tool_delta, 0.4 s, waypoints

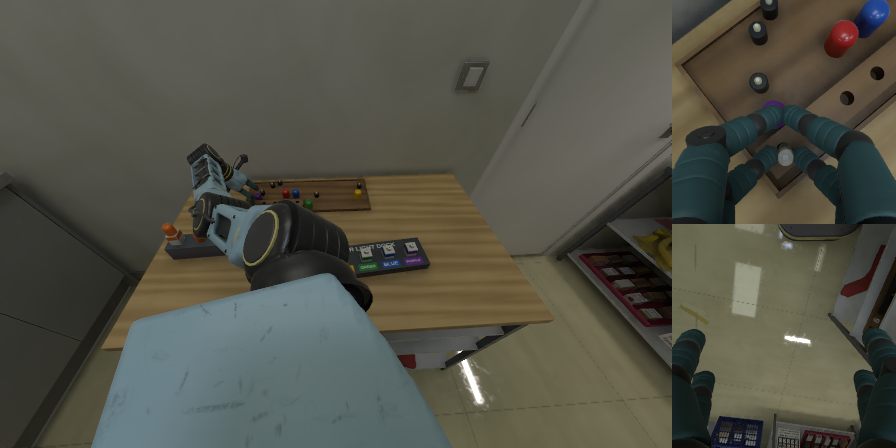R 396 344 -157, 0 100 0, -27 0 96, 112, tips 19 -66 131, 19 66 131, -19 66 131, -19 -66 131. L -319 545 668, 29 87 39, 81 0 -59, 0, tips 19 5 131, 19 -8 131, -19 -11 131, -19 14 131. Base. Head 74 47. Camera 618, 0 74 68, 100 0 0

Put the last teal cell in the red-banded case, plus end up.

R500500500500500500500 L534526430492500514500t500497499i500503499m500506498r500494498 B500500500 E499500
